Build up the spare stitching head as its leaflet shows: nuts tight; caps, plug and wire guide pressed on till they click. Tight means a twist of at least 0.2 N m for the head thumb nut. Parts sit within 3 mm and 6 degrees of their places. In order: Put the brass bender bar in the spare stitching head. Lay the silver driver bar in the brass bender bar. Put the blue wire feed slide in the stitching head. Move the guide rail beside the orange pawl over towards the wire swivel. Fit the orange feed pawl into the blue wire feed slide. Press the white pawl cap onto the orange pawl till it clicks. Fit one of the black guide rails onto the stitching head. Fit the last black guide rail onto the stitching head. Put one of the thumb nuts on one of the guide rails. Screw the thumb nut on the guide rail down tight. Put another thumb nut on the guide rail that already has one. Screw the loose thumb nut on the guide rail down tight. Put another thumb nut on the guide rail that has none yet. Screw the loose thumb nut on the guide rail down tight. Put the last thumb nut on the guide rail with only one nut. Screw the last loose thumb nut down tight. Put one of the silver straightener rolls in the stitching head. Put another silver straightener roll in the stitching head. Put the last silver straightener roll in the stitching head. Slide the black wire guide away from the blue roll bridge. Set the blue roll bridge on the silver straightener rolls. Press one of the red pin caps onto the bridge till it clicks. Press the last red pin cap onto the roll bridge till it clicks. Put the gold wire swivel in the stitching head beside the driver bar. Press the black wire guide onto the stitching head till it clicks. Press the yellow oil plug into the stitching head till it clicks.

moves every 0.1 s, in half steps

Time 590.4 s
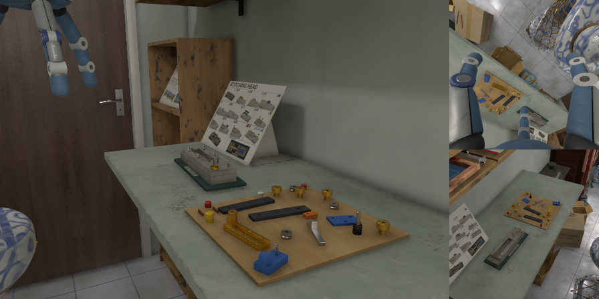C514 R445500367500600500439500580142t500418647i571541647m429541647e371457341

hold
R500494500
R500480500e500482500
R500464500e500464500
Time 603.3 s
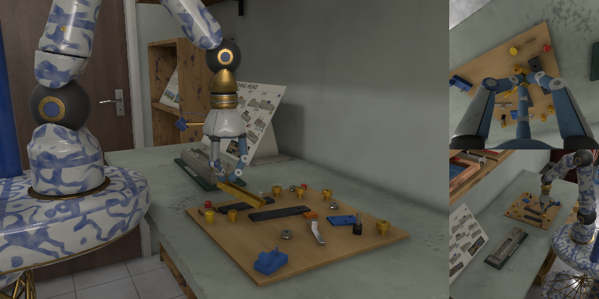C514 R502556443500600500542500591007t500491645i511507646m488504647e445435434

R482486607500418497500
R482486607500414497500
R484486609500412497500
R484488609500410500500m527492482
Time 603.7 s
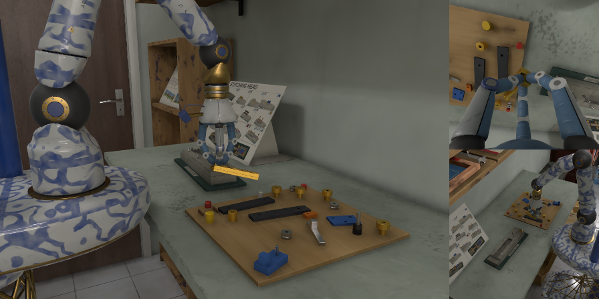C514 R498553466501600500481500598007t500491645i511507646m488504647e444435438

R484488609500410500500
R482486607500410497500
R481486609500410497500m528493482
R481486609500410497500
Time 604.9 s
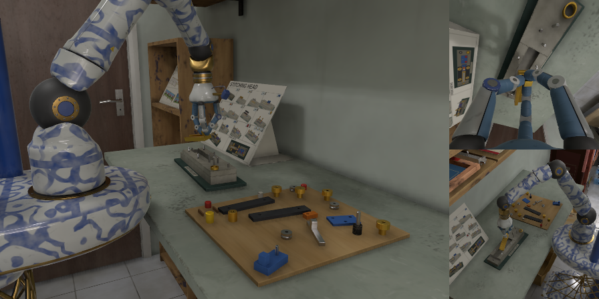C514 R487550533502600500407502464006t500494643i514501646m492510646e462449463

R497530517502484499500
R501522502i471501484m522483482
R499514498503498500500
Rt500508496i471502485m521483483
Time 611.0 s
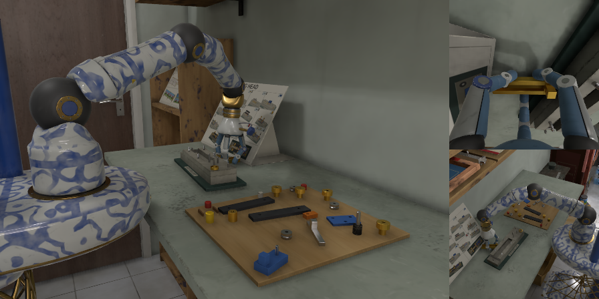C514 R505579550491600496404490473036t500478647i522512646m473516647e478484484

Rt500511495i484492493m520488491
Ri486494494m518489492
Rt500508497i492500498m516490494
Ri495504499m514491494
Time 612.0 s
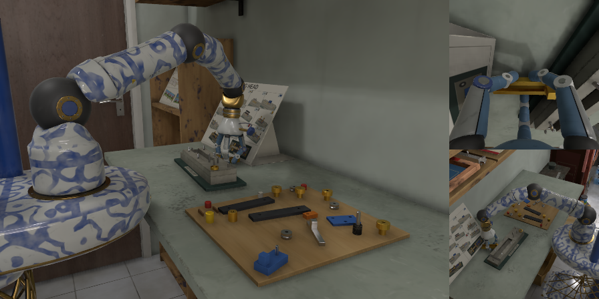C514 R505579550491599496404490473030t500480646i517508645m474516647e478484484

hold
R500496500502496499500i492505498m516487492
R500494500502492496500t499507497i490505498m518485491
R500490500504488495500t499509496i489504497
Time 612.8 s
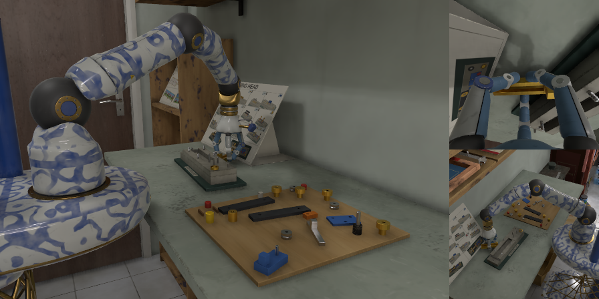C514 R505577550498600503411500455025t500483644i514503643m474516647e478478481

R500486500510478493500i491502497m519487491
hold
hold
Ri491503497m519485491
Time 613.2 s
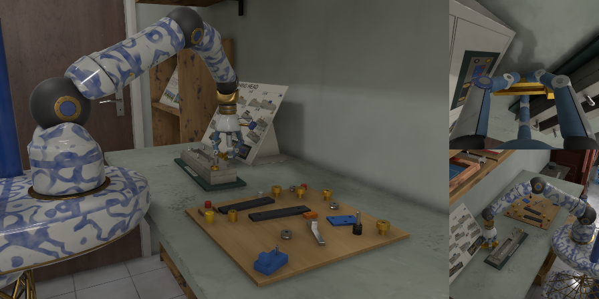C514 R505575550500600506415503448025t500483644i514503643m474516647e478475478

hold
R500496497501498502500
R504496489501496502500i491504497m519485491
R509494478500494500500
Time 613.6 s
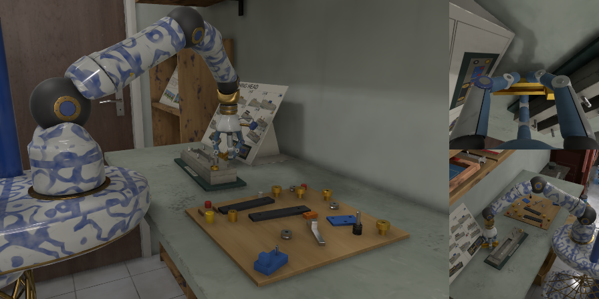C514 R506575549499600507416503446025t500483644i513504643m473515647e479475477

R515494469498492501500
R517492463500490503500
R521494457500488503500
R522496456500486503500
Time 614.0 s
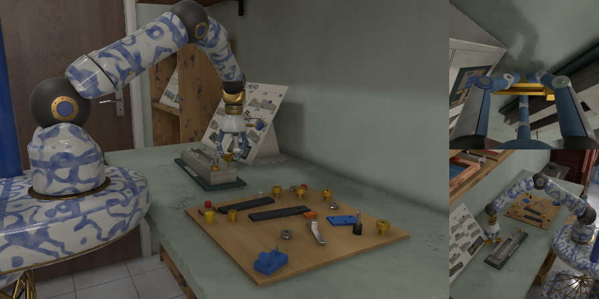C514 R510574541498600506420502440025t500483644i513505643m472515648e481473472

R522498456500486503500i491504497
R525500457500486503500
R525502459500486503500
R527506463499484506500
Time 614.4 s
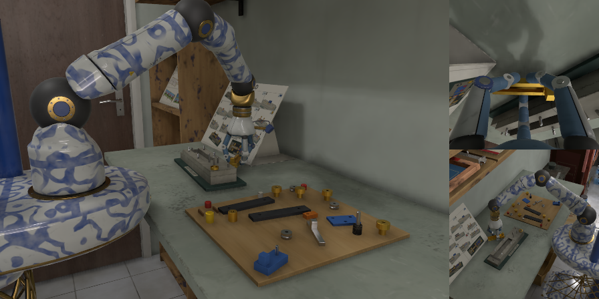C514 R515575532495600506427501432025t500484644i513505643m472515648e485472465

R526508468498484504500i493498496m522489491
R525510474500486503500
R522512479500488503500
R520514480500490503500i492501497m520487491
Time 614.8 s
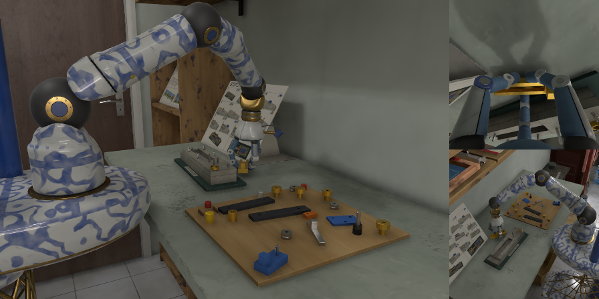C514 R520578527492600505435498424025t500484644i514503642m474517648e489476461

R518512487500492500500i491502497m518486491e520522483
R514510492500494500500
R508504494
Ri491502497m518485491
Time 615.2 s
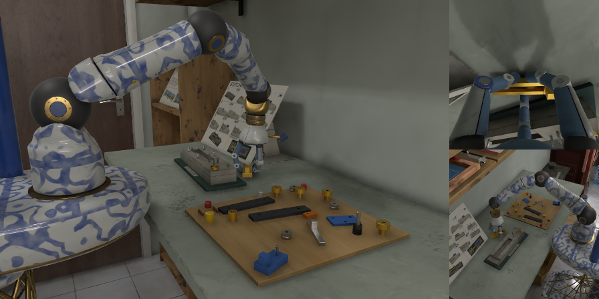C514 R523580525491600505437498422025t500484644i513503642m473516648e492479459

hold
hold
R500502500501498502500
R500504500502498503500i491503497
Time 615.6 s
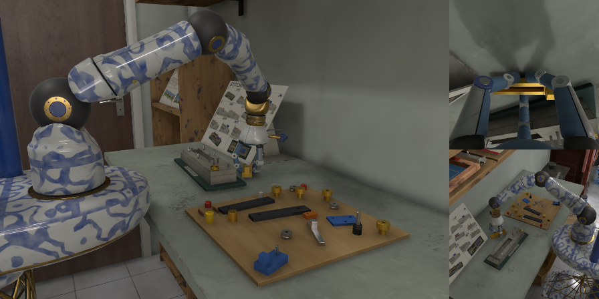C514 R523581525491599505438498422025t500483644i513503642m473515648e492480459

R500504500502500503500
R500506500t500505498i494500498m514488494
Rt500502499i498501499m505496498
Rt500499500i501500500m499500500
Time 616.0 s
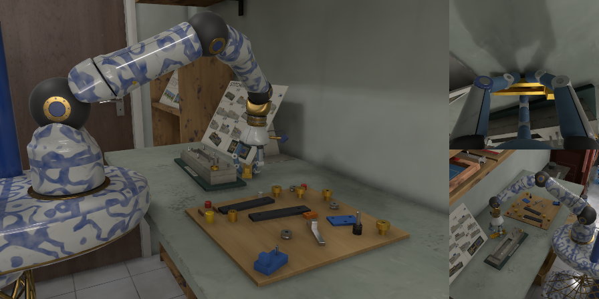C514 R523581525489599506438498422025t500484644i514503642m472516648e493481458

Rt500498500i501501500
Rt500497500i502501500m499500500
Rt500496501i502502500m498501500
Rt500490501i507506501m495502500
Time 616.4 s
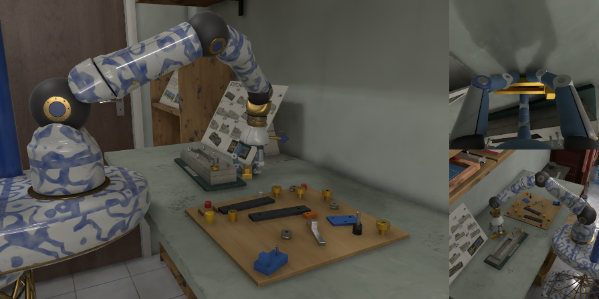C514 R523581525489599506438498422029t500482643i516504642m471517647e493481458

Rt500485503i511510503m495503500
Rt500483503i510509503
Rt500484503i511510504m499501499
Rt500487503i511509504m502499499
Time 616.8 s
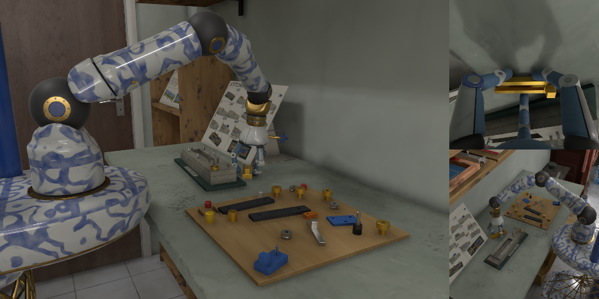C514 R523580525490599506438499422048t500467645i522511644m467519647e493480458

R499508498t500494503i509508504
Rt500501501i506505503m504498500
Rt500503500i504503502m504498500
Ri502502502m502499500
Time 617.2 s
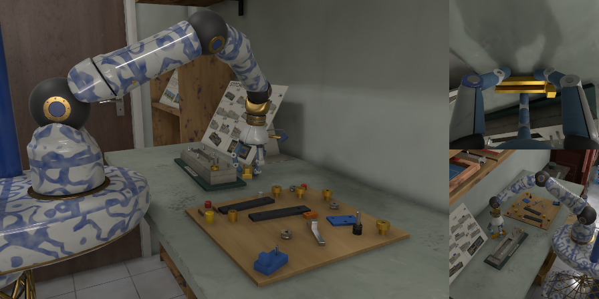C514 R523580525490599507438499422048t500466647i524513644m470517646e493480458

R499506498t500508498i495498500m508496498
R499488498497504502500t500513496i488493496m515492495
R498468497497514502500t500518493i480489491m522487490
R497450492494546499500t500521491i473486484m529483484
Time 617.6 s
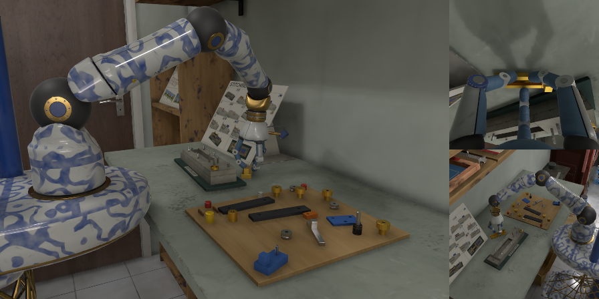C514 R523576525490599505431497427016t500481641i511505640m485509641e492478458

R494448485490578497500t500519492i476488486m524486486
R489460476488592494500t500514495i484491492m515491492
R488476467490592493500t500487508i516511511m487509510
R488486464494578495500t500487507
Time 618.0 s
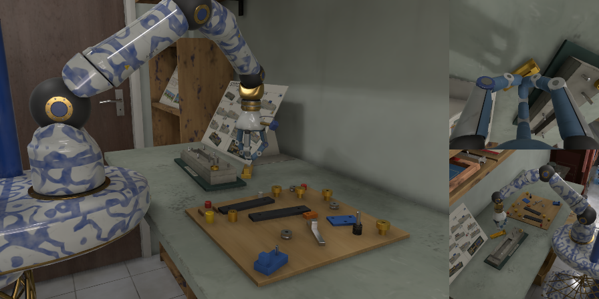C514 R521569519497600502401497484007t500485643i507503641m490505641e484466459

R489494466495562496500t500489505m488509508
R492502476496538498500
R496504488497516500500
R499504496500504500500
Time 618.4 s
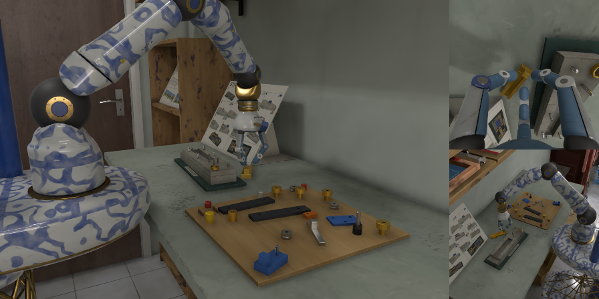C514 R519569515499600500400499508029t500478646i519511646m480511647e480462458

R499502498500502500500
hold
hold
R500504500500504500500
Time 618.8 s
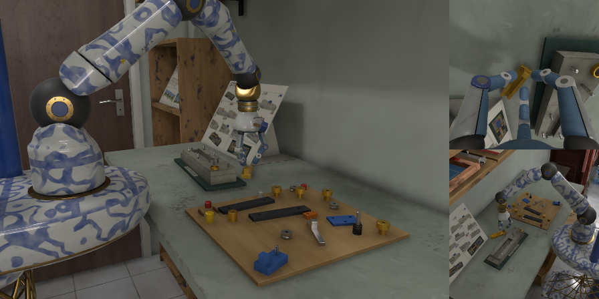C514 R519569515499600500400499509029t500478646i520511646m480512647e480462458

R498508501500508500500
R497510502498510501500
R497512502498510501500
R498518501500506500500
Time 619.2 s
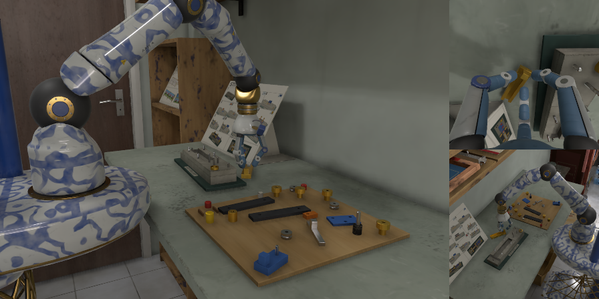C514 R519572515498600500401498516029t500478646i520511646m480512647e480463459

R498522501
R498522501
R500516500t500502501i499499501m503498500
R502510499t500504501i497498501m505497500
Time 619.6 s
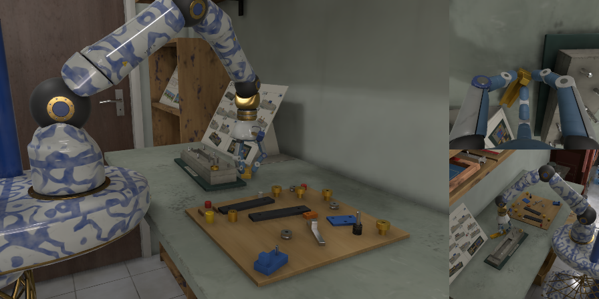C514 R519576515498600500401498516028t500478647i519511647m481511647e481465461

R502506499i496498500
R500504500t500506500i495497500m505497500
Rt500506500i495497500m505497500
Rt500506500i495497500m505497500
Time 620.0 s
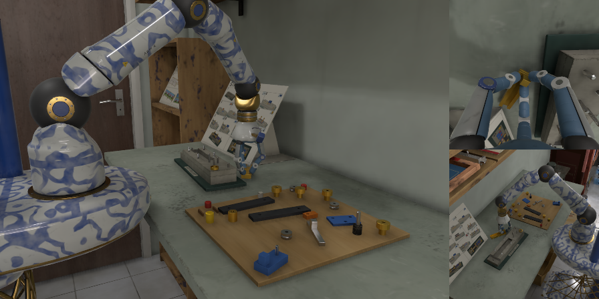C514 R519576515499600500401499516015t500485647i515508647m487508647e482465461

Rt500506500i495497500m505497500
Rt500506499i499500499m501499499
Rt500504498i493497497m506497497
Rt500510494i485492491m515492491
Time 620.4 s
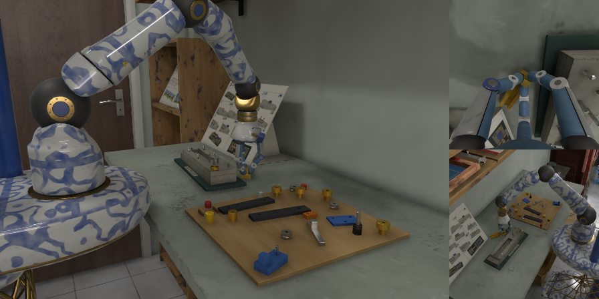C514 R519576515499600500401499516010t500489647i514508647m488507647e482465461

Rt500515491i477487485m523487485
Rt500516490i476487483m524487483
Ri476488484
Rm523490484
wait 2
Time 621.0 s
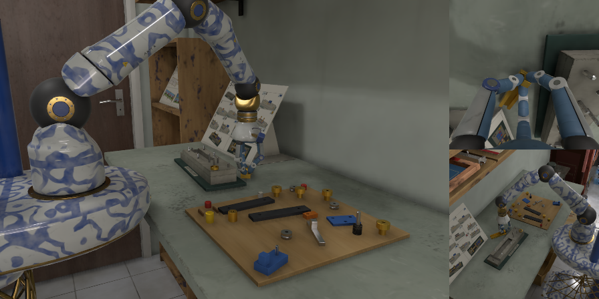C514 R519577515498600500401499516006t500491645i512506646m489504646e482465461

R500496500
hold
Ri476489485m524491485
hold
hold
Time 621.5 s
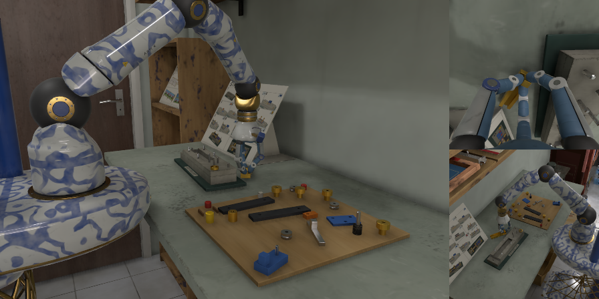C514 R519576515498600500401499516006t500491645i512506646m489504646e482465461

R499494498
R499490498t500514492i476490484m525492484
R500484500
R500480500
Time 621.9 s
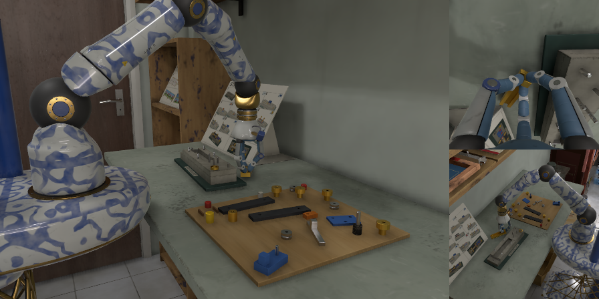C514 R519575515498600500401499516006t500491645i512506646m489505646e481464460

R500478500
R500474500
R500474500i476491485
R500478500m526492482
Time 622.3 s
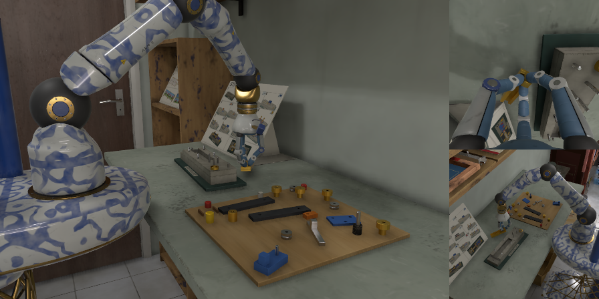C514 R519570515499600500401499516006t500492645i512506646m489505647e480462459

R500486500
hold
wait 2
Rt500512493i476491485m527492482
R500496500
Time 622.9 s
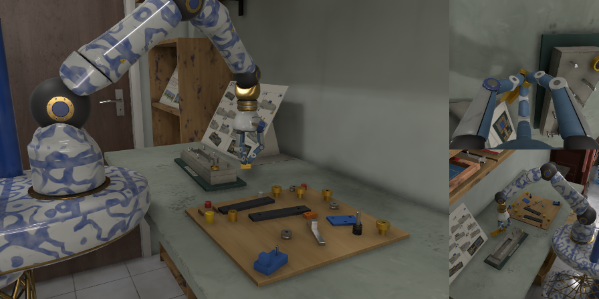C514 R519569515498600500401499516006t500492645i512506646m489505647e480462459

R500490500
R498480501
R488470507502498499500
R473464515502492499500
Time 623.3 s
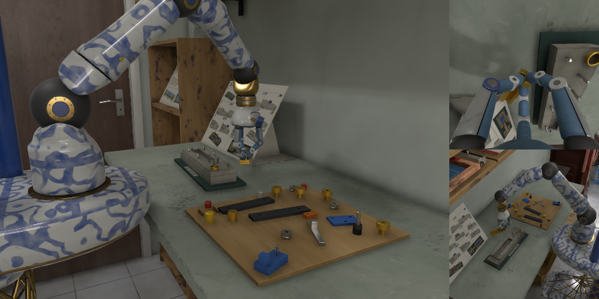C514 R517564516499600500401499515006t500492645i512506646m489505647e478460459

R453458527500480497500
R434456539499470496500
R424454546499462496500t500511494i476492485
R421458548499458496500
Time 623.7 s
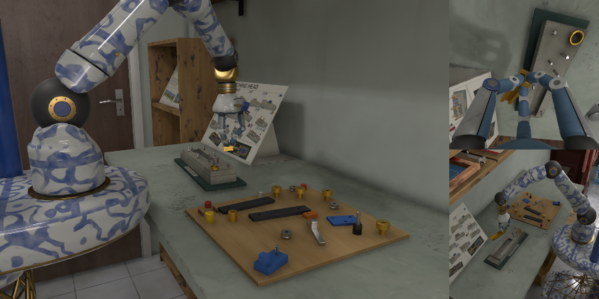C514 R503555525502600499400502491006t500492645i512506646m489505647e471454460

R420462549499458496500
R421470548499460496500
R432486543500466497500
R448506531499474498500
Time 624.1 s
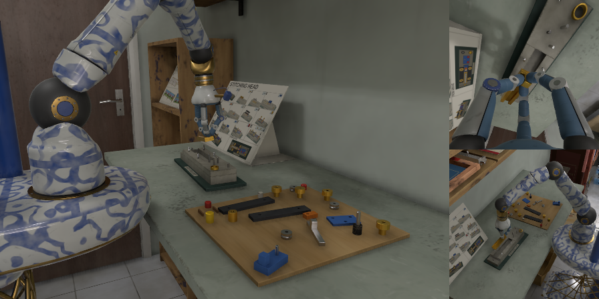C514 R488551534506600500407505465006t500492645i512506646m489505647e465451464

R470520517500486500500t500510494i475492485m528493481
R489524506500494500500
R500518500
R500510500
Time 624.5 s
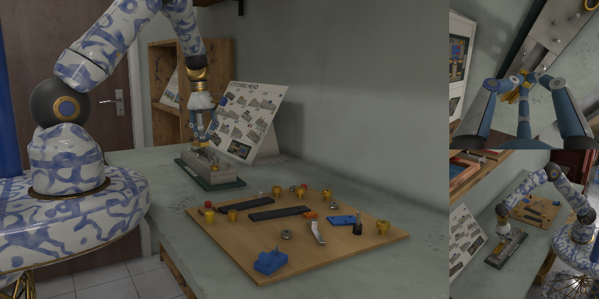C514 R486556536506600499408505460006t500492645i512506646m489506647e465453467

hold
hold
Rt500509495i475493485
hold
R500498500
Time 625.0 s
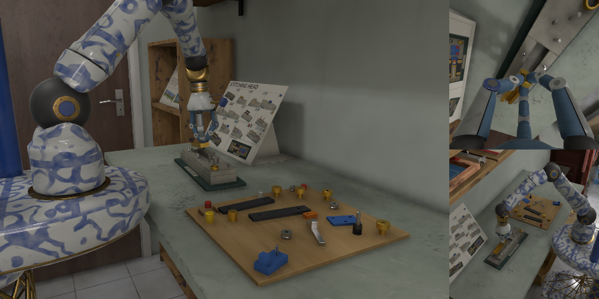C514 R486556536506600499408505460006t500492645i512506646m489506647e465453467

R500504497503498500500m529493480
R498510494
R498512497
R499510498
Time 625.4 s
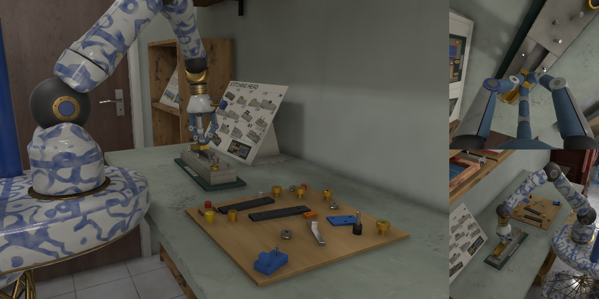C514 R485558535506600500409505460006t500492645i512506646m489506647e465453467

R497506500t500508496
hold
R496498498
R496500498
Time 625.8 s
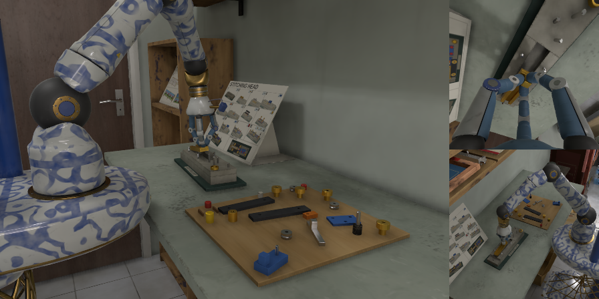C514 R485560535506600500409505460007t500492645i512506646m489506647e465454467

R500502500498500504500
R502506503497500510500
R505508506497502512500
R504508505497502512500i475493485
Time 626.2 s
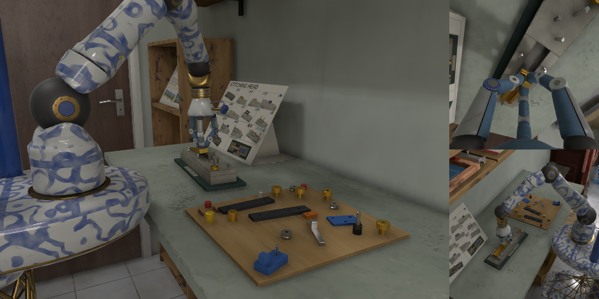C514 R485561536501600498408500460007t500492645i512506646m489506647e468456468

R503510508501502512500
R502514509504502512500
R503522500515500514500t500507496i474494485
R505526494523500515500
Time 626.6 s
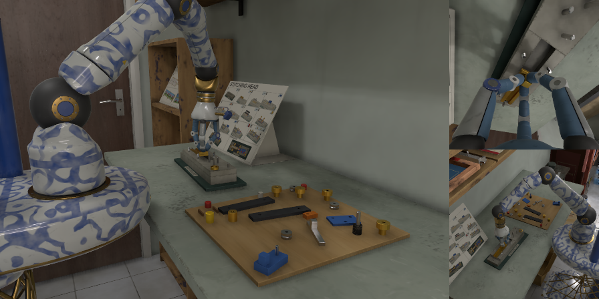C514 R485565537492600501408493461007t500492645i512507646m489506647e473460468

R502516493518500511500
R500506497508500504500
hold
hold
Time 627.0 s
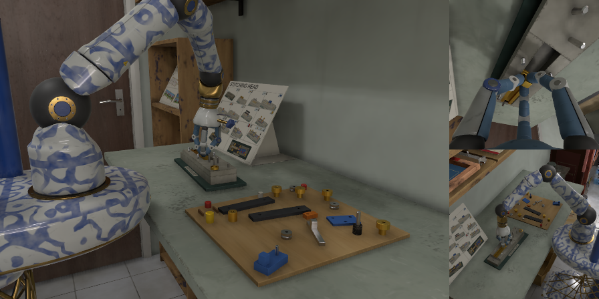C514 R486567536487599509409492460007t500492645i512507646m489506647e476461464

R500500500500500500500t500505497i480495489m521491486
Rt500502499i493498497m508498496
R500498500t500499500i501500500m500501500
Rt500499500i501501500m499501500
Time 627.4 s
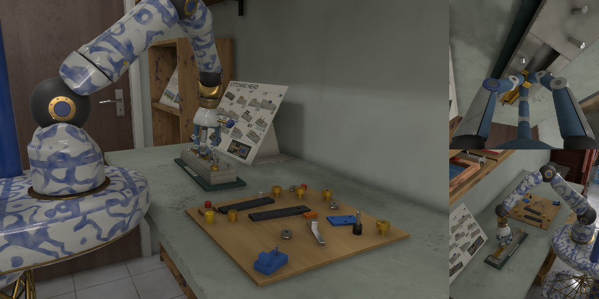C514 R486567536487599509409492460010t500491645i514508647m487507647e476461464

Rt500498500i501501500m499501500
Rt500497500i501501499m499501499
Rt500492501i504503500m496503500
Rt500487501i507504500m494504499
Rt500486502i505503500m495503500
Rt500487502i502501500
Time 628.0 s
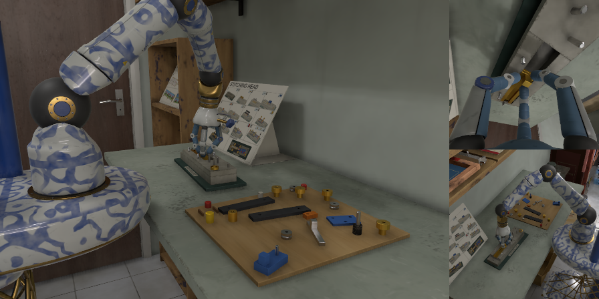C514 R485567536487599509409492460024t500482645i519511646m482510646e476461464

Rt500490502i499499500m499501500
Rt500492503
Rt500493503
hold
Rt500495503
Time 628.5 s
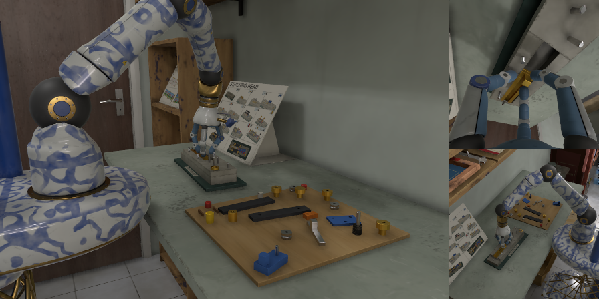C514 R485567536488599510409492460028t500477646i519510646m481511646e476460464

R501502502
R502486499t500496503
R504466495498506501500t500496502i501501500
R512446476497524502500t500502499
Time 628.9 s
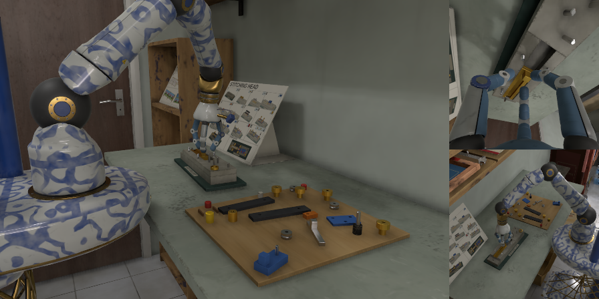C514 R486562536488599509407492464031t500473649i519511646m481511646e475459462

R524440452494542502500t500504498
R535460427491556504500t500504498
R543484411489566506500t500503499
R547502406489574506500
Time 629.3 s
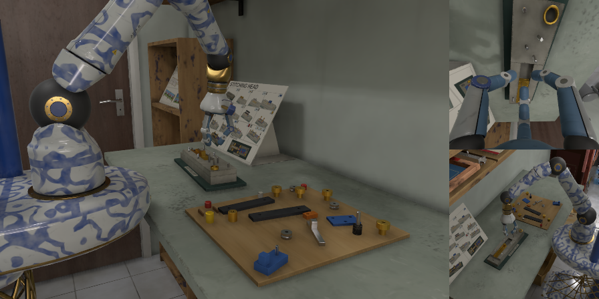C514 R494555520489599508401488507028t500477646i519511646m481511646e470450453

R549508404488578504500
R549510404488582504500
R547510406490586503500
R546510407490588503500
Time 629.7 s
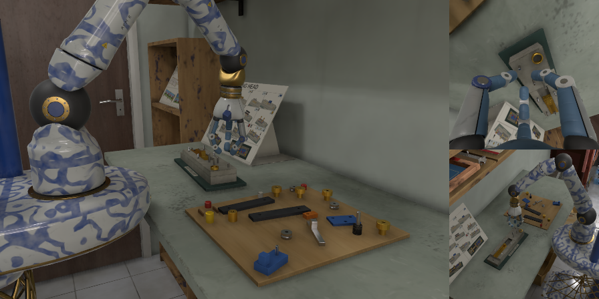C514 R505557499491599507424489564028t500478646i519511646m481511646e467446446

R547510408490588503500
R545510410490588503500
R545510412488590501500
R543508414490590500500
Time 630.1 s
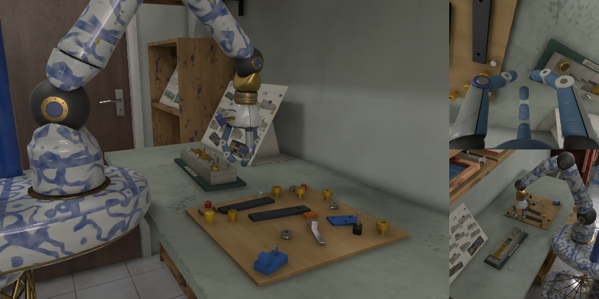C514 R514559480493600505480494598028t500478646i519511646m481511646e465445443

R543508414490588500500
R543510411493588500500
R545510410493588500500
R547510408492588499500
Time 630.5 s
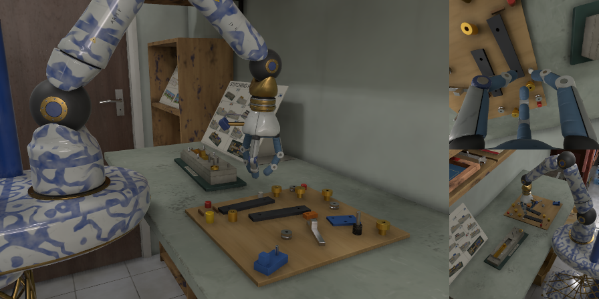C514 R524561461495600503544500590028t500478646i519511646m481511646e467445440

R548510407492588499500
R548510407493584498500
R547510406495582496500
R546510404495576496500
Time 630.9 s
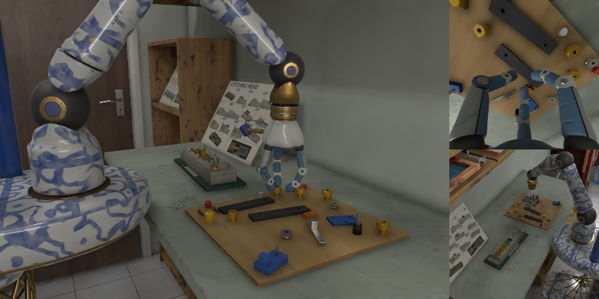C514 R534564441497600501588502547028t500478646i519511646m481511646e472448437

R546510407496570498500
R543510416496560498500
R538512427496548498500
R528510447498532497500
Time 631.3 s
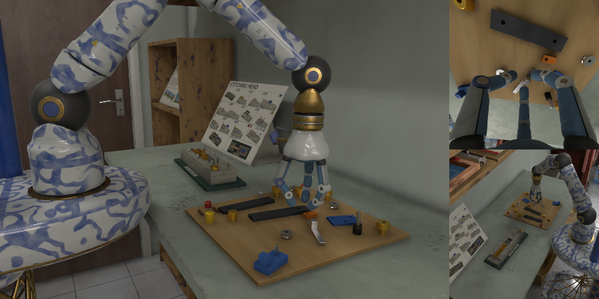C514 R543566424497600500600503507028t500478646i519511646m481511646e478453434

R517508465498520497500
R507508482499510498500
R502508493
hold
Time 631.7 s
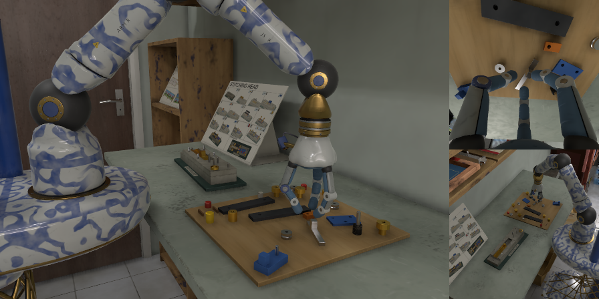C514 R545568420498600499600502501028t500478646i519511646m481511646e481456433

R500502500
hold
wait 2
R504504502
R508508501502498499500
